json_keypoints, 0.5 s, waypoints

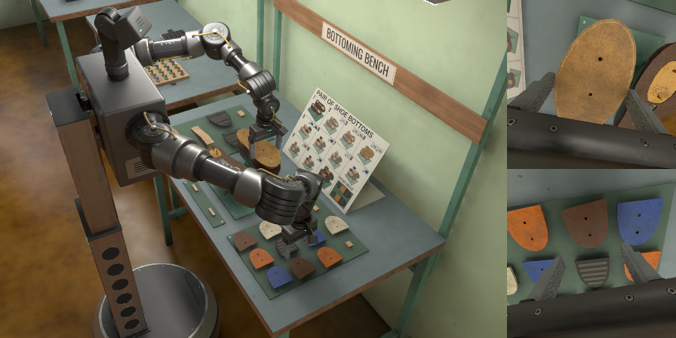R 422 -459 78, -1 0 -100, -99 -15 1, 79. L 503 -84 186, 0 0 -100, -100 -5 0, 99. Base. Camera -173 -1308 1315, 34 67 -66, 89 -46 0
{"right": {"points": [423.3, -459.1, 198.2, 471.3, -451.5, 77.7, 373.0, -466.0, 78.6]}, "left": {"points": [502.4, -84.1, 306.2, 443.0, -87.2, 186.2, 562.1, -81.4, 186.3]}, "base": [0.0, 0.0, 0.000]}

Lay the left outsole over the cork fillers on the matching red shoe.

{"right": {"points": [428.5, -504.3, 162.2, 477.1, -497.1, 42.0, 378.9, -511.7, 42.4]}, "left": {"points": [502.1, -84.3, 306.2, 445.3, -86.7, 186.0, 559.7, -81.9, 186.4]}, "base": [0.0, 0.0, 0.001]}
